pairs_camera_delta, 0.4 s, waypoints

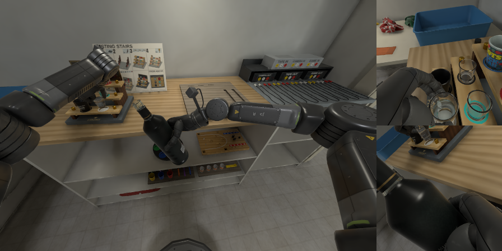R -92 58 446, -60 79 -10, -57 -34 75, 58, tips 12 12 124, 20 84 125, 4 85 126, -13 89 122, -28 99 105. L -418 -130 573, -18 33 93, 94 -22 26, 39, tips 15 -19 124, 24 -74 125, 6 -72 125, -11 -43 56, -22 -42 51. Base. Head -9 34. Camera 419, 2 -74 -67

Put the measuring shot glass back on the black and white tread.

R: position x=+1 y=-2 z=-1 rotation rx=+0.2 ry=+0.3 rz=-0.3 grip=-15 thumb thumb_x=+6 thumb_y=+37 thumb_z=-9 index index_x=+0 index_y=-23 index_z=-3 middle middle_x=+1 middle_y=-14 middle_z=-2 ring ring_x=+1 ring_y=-5 ring_z=-1 little little_x=+0 little_y=+1 little_z=+0 | L: position x=-1 y=+5 z=+2 rotation rx=-0.1 ry=-0.7 rz=+0.7 grip=-14 thumb thumb_x=+2 thumb_y=-19 thumb_z=-4 index index_x=-1 index_y=+11 index_z=-2 middle middle_x=+1 middle_y=+7 middle_z=-2 ring ring_x=+0 ring_y=+0 ring_z=+0 little little_x=+0 little_y=+0 little_z=+0 | base forward=+0 left=+0 turn_left=+0.0 | head pan=+0.0 tilt=-0.1
